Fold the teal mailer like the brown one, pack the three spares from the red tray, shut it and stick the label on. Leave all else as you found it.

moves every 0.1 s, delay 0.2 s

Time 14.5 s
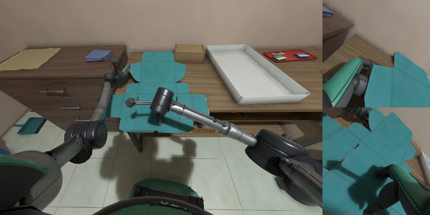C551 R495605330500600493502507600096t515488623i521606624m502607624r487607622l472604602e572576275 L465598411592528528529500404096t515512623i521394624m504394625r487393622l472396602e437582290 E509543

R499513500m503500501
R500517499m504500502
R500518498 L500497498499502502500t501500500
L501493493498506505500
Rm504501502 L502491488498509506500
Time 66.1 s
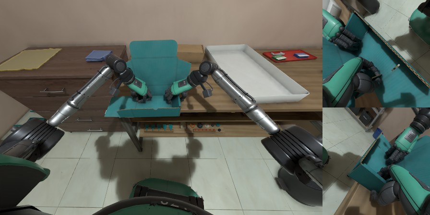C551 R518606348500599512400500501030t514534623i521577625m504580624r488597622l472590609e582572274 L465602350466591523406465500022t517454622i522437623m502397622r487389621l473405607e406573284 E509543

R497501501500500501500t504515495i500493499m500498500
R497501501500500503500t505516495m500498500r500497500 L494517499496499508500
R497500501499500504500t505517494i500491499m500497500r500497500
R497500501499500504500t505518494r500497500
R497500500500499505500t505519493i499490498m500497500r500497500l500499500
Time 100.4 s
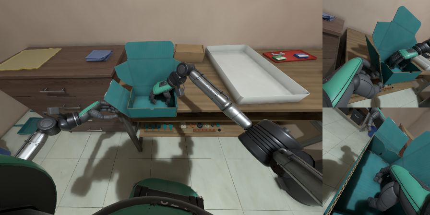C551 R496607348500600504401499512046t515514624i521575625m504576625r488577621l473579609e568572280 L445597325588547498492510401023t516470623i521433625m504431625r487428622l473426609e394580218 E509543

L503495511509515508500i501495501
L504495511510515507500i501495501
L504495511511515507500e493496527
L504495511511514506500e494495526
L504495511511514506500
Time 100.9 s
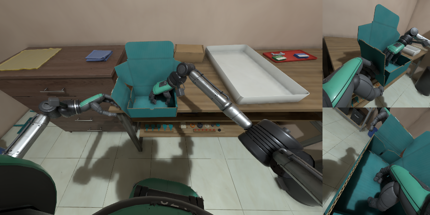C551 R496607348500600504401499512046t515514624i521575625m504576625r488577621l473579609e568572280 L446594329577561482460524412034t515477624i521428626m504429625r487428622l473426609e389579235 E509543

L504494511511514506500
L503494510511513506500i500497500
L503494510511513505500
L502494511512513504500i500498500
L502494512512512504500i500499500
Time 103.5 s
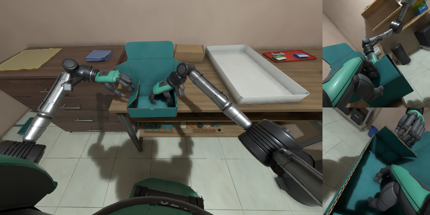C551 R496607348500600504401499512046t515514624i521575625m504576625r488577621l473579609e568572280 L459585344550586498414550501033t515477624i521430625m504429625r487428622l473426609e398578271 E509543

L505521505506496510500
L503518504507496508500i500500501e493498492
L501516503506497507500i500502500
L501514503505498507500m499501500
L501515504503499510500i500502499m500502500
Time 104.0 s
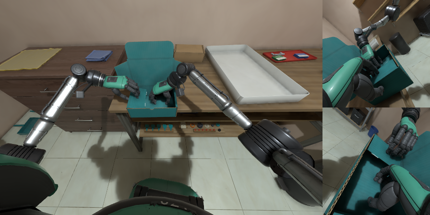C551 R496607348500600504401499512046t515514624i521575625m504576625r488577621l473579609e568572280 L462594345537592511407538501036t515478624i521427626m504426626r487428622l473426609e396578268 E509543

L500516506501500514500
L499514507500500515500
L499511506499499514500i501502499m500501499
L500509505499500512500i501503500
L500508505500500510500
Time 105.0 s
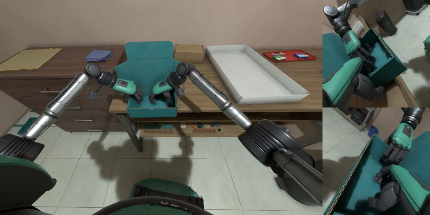C551 R496607348500600504401499512046t515514624i521575625m504576625r488577621l473579609e568572280 L461602348506599515400506501034t515477624i521428625m504429625r487428622l473426609e396574273 E509543

L501505503499500504500t500496500r500505500l499505500
L502508503497500506500i499500500r500505500l500505500
L502509504497500506500t500496500i500501500r500505500l500505500
L501508504498500504500t500497500i500501500r501500500l500505500
L498506503499500502500t499500500r500499500l500505500
L497505503t500490498i500506499m500503500r500502499l500499500
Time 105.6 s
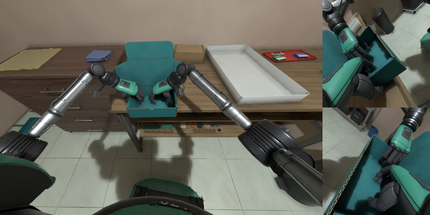C551 R496607348500600504401499512046t515515624i521575625m504576625r488577621l473579609e568572280 L462604348500599512400500501031t515474624i521428626m504428625r487433622l473431609e398574276 E509543

L495505503t502478493i499513497m500506499
L493505503t503469487i499519494m500509497r500505499
L492505503t503472488
L492504503t503473489i500520494m500510497r501506499l500502500
Lt503477491i500519495r501506499
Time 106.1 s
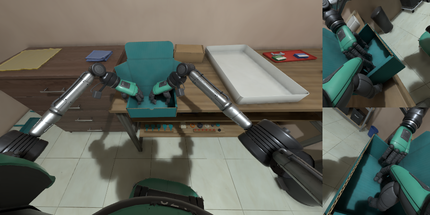C551 R496607348500600504401499512046t515515624i521576625m504576625r488577621l473579609e568572280 L460605348499599512400498501022t515467623i521430625m504430625r487432621l472432609e397574276 E509543

L497503502499500499500i500518495m500508498r501506499
L500502502499500498500t503481492i499515496m500507499r500505499l500503500
L501501502500500497500t503481492i499514496r500502500l500503500
L500500502500500496500l500504500
L500500502500500495500t503479491i499515495m501505499r500502500l500503500
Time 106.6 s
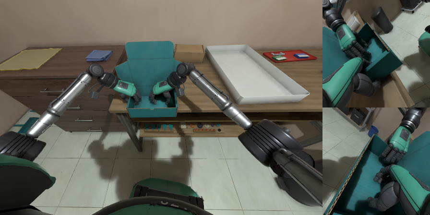C551 R496607348500600504401499512046t515514624i521575625m504576625r488577621l473579609e568572280 L459606348500599511400500501004t515458621i521439624m504439623r488439621l472435609e397574274 E509543

L500500503499500494500t503479490i499516494m501507498r500503499l500503500
L500499503500500494500
L500500503500500496500t504478490i500516494m500507497r500504499
hold
hold
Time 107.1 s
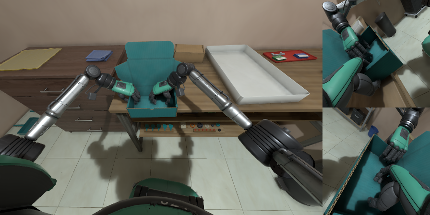C551 R496607348500600504401499512046t515514624i521575625m504576625r488577621l473579609e568572280 L458606348509599512400509501004t515458622i520440624m505439624r488439621l472438609e396575273 E509543

hold
L501500501504499502500t503480491i499513495l500502500
L501500500509499505500t502487495i499509497m500504498r500503499
L501500500512499506500t501491497i500507498m500503498r500502499
L501500500513499506500t501494498i500505498
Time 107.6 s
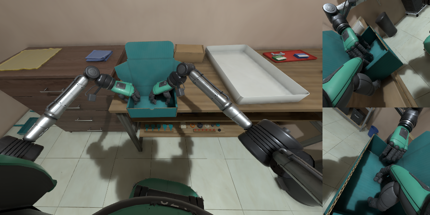C551 R496607348500600504401499512046t515514624i521575625m504576625r488577621l473579609e568572280 L459606348506598517400506501004t515459622i521440625m504439624r487439621l472439610e395575271 E509543

L500501500514499505500t501496499i500504499m500502499
L499501501514500504500t500497500r500501500l500501500
L499501502516500503500t500497499
L499501503518501502500t500497499r501500500l500501500
L499500504519501501500
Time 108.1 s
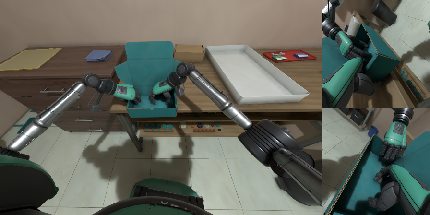C551 R496607348500600504401499512046t515515624i521575625m504576625r488577621l473579609e568572280 L458605348498591542400497501006t516461623i521440625m504439624r487439621l472440609e390573264 E509543

L499499506519501501500i500504499l500501500
L499499508519501501500t498498499
L499500508520501500500m500501500r499500500
L499501509519501500500i500503499l500501500
L499502508517500501500
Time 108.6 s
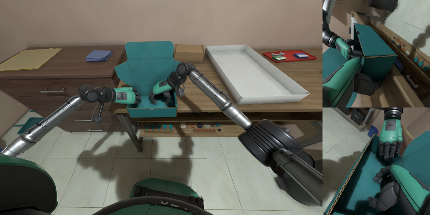C551 R496607348500600504401499512046t515515624i521575625m504576625r488577621l473579609e568572280 L459603351498571570400496501007t516461623i521440625m504440624r488440621l472441609e386573254 E509543

L499506506511500501500
L499510504
L498515503
L498518503
L498520503t501496499
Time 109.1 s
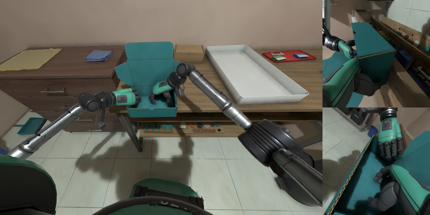C551 R496607348500600505401499512046t515515624i520575625m504576625r488577621l473579609e568572280 L459601353498560580400495500007t515462623i522440625m504440624r487440621l472442609e386574250 E509543

L498522503t501496499
L498523504
L498524504m500499501
L497525504
L497526504
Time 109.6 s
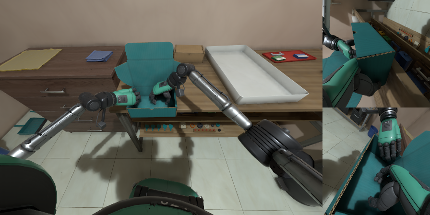C551 R496607349500600505401499513046t514515624i520576625m504576625r488577621l473579609e568572280 L459602353497562579400496500007t514463623i521441625m504440624r487440621l472442609e386575252 E509543

hold
R499503505499500500500 L499503505499500500500
L499503505
Rt501504500
Li499503499
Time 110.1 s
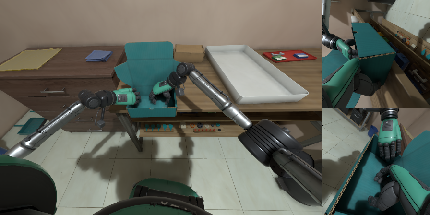C551 R496606348500600504401499513043t516518624i521575625m504576625r488577621l473579609e568572279 L459602352497566575400496500007t515462623i521440625m504439625r487440621l472442609e386574251 E509543

hold
Lt500496499 E498499
E483495
Lt499496499 E455486
E420475
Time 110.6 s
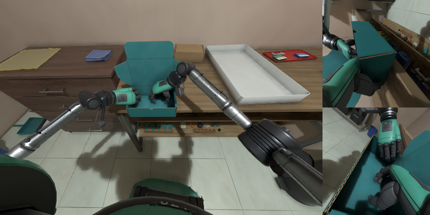C551 R496607348500600504401499512041t515519624i521575625m504576625r488577621l473579609e568572279 L458602352497564577400496499007t515462623i521440625m504439625r487440621l472442610e386574250 E509543

E388465
Lm500501500 E366459
E359457
E367460
Lt499496499 E390467
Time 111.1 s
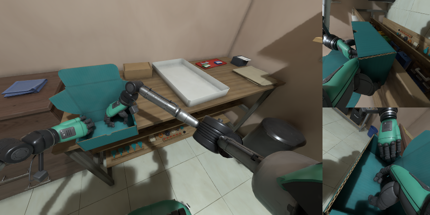C542 R442610331498600504406499465041t515519624i521575625m504576625r488577621l473579609e538575303 L407605318462563567412496453007t515462624i521440625m504440625r487440621l472442610e390577194 E482534

E425477
Lt498496499
hold
Ll500501500
hold
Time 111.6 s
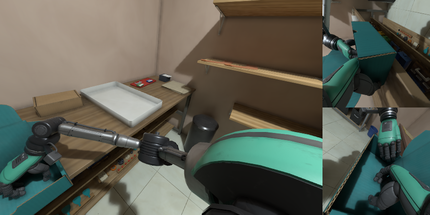C531 R402613293496600502433499426041t515519624i521575625m504576625r488577621l473579609e500578311 L377609265435564542443496418007t514462624i521441625m504440625r487440621l472442610e419581147 E454526

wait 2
R501502500
R503493501499500498500t500499500i500502500m500501500r500502501l500502500 L500506500t498492497i500505499m500501499
R505481501498501497500t500493500i500508500m500507500r500507501l500504500 L500508500t499491497m500502499
R505464501499501500500t500486501i500514500m500512500r500512500l500511500
R506453500502500504500t500485500i500513500m500512500r500511500l500511499
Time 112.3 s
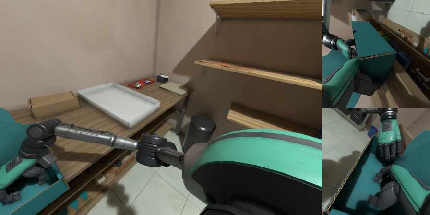C531 R403613292497600502433500426041t515520624i521575625m504576625r488578621l473579609e500578312 L377609264435563542443496418007t514462624i521441625m504440625r487440621l472442610e419581146 E454526

R507447499502500506500m500508500 L499508499
R508448499501501507500t500495500r500503500l500503499 L499508500
R515454503498504507500 L497508502m500501500
R523461507495507507500 L494507505501499501500
R530470512493511507500 L490507510501498502500
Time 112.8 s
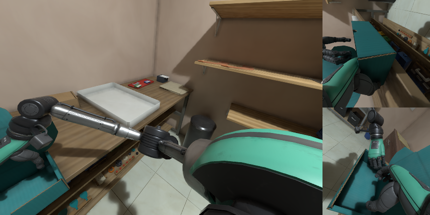C531 R406587292489599503432494427071t515503624i521590626m504590625r488591622l473592608e503573318 L377609264435564542443496418006t513462624i521441625m504440625r487440621l472442610e419581147 E454526

R532477516493514506500 L486507515501497502500
R531483519494515506500 L483507518500497502500
R529486519495515506500 L481506520500497502500
R527488519495516506500 L480506520501496502500
R525488520496516506500 L481505521501496501500
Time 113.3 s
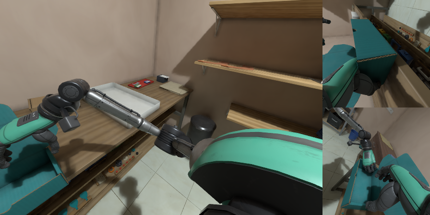C531 R422573299476597497419478446072t515503625i521590626m504590625r488591622l473593608e522578324 L372609270434564540446496416006t514462624i521441625m504440625r487439621l472442610e416585155 E454526

R523487521497516506500 L481505521500496501500
R520487522497516506500 L481505521500496501500
R516486523498516506500 L482504521500496501500
R513484524498516506500 L483503520500496501500
R509481525499517505500 L482503520500496501500
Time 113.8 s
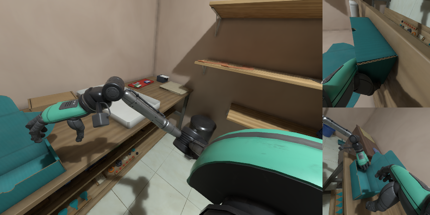C531 R434565310464593500410465473072t515503625i521590626m504590625r488591622l473593608e539581325 L363609280431563536451496413006t513462624i521442625m504440625r487439621l472442610e414589169 E454526

R506480527499517505500 L482503521500496500500
R503478530499517505500 L482503521501496500500
R501478531499517506500 L483502520501497500500
R499477533499518505500 L485502518500497500500
R498477535499518505500 L487502515500497501500
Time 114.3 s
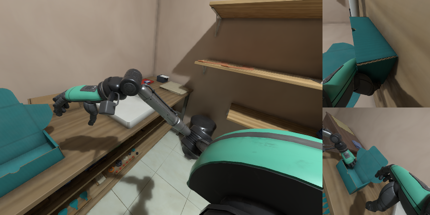C531 R438555324456589510411455501072t515503625i521590626m504590625r488591622l473593608e543579327 L353609290429563531457497410006t513462624i521442625m504440625r487439621l472441610e411590182 E454526

R496477536499518505500 L491502511
R493477537499519505500 L495502506500499500500
R490476539499519505500 L498502503
R488475541500519505500
R486475542500519505500
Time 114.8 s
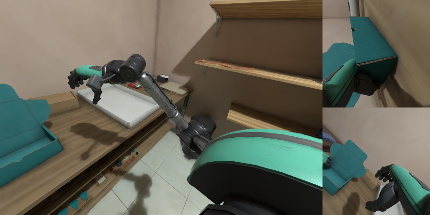C531 R436542343453585523420448531072t515503625i521590626m504590625r488591622l473593608e536574329 L349609296428563529460496408006t513462624i521442625m504440625r487439621l472441610e410589188 E454526

R485476540500519504500
R489485526500512502500
R495494510501505501500
hold
hold
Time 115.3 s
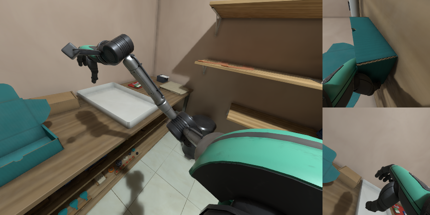C531 R430532361456583535435444552072t515503625i521590626m504590625r488591622l473593608e526567331 L349609296428563529460497408006t513462624i521442625m504440625r487439621l472441610e411589188 E454526

hold
hold
R500500499
R501500498
hold
hold
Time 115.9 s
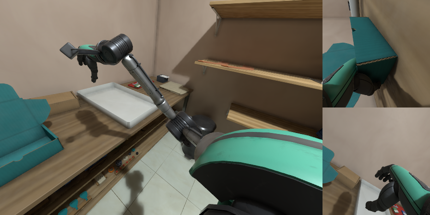C531 R430532361456582536436443551072t515503625i521590626m504590625r488591622l473593608e526568331 L349609296428563529460496408006t513462624i521442625m504440625r487439621l472441610e410589188 E454526

hold
Lt500494498i500503499m500501500
Lt500499500i500501500m500501500l500501500
L500501499t500501500i500499500m500499500r500499500l500499500
Lt500501500i500498500m500498500r500498500l500498500
Lt500502500i500497500m500497500r500497500l500497500
Lt500502500i500497500m500497500r500497500l500497500
L501501500t501509500i500493500m500493500r500493500l500491500
Lt501515500i500488500m500488500r500489500l501489500
Lt502517500i500486500m500487500r500489500l499484500
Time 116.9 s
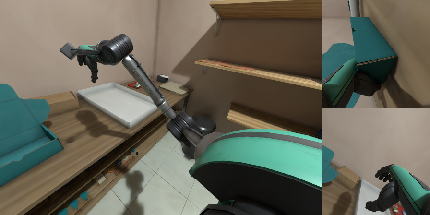C531 R431532361456582536436443551072t515503625i521590626m504590625r488591622l473593608e526568331 L349609296428563529460496408012t513465624i521438625m504437625r487437621l472439610e410589188 E454526

Lr500491500l501490499
Ll500493499
hold
hold
hold
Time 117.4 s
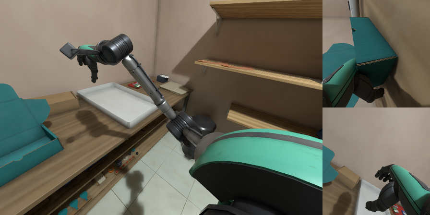C531 R431532361456582536436443551072t515503625i521590626m504590625r488591622l473593608e526568331 L349609296428563529460497408044t515483624i521423625m504423625r487423621l473422609e411589188 E454526

hold
L500499499
L500498499
L500497500
L502493499
L506486497501502500500e500500497
L511477495501504498500
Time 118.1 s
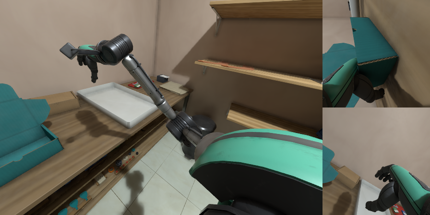C531 R431532361456582536436443551072t515503625i521590626m504590625r488591622l473593608e526568331 L349609296428563529460496408045t515483624i521423625m504423625r487423621l472421609e410589188 E454526

L516467492502506496500
L518460490503506495500
L515460489503506494500
L511461489503504492500
L503463485503499489500
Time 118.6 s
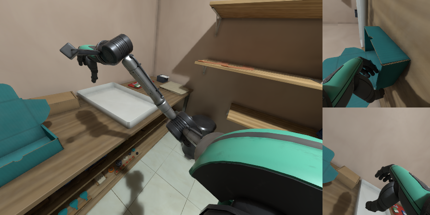C531 R430532361456582536436443551072t515503625i521590626m504590625r488591622l473593608e526568331 L356594293434566537453502412045t515483624i521423625m504423625r487423621l472421609e408586183 E454526

L498467481502493486500
L495473479502490485500
L494479478502488485500
L494483478502487486500
L494485478502487487500
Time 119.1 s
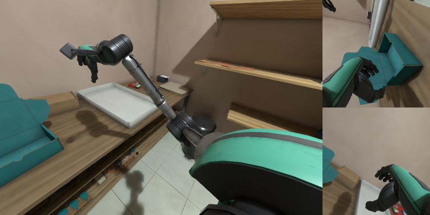C531 R431532361456582536436443551072t515503625i521590626m504590625r488591622l473593608e526568331 L357578284447577536462516409045t515483624i521423625m504423625r487422621l472421609e405582179 E454526

L495486479503487487500
L495487480504487487500
L495487481505487488500e503502495
L495486481505487488500
L496485483506487489500
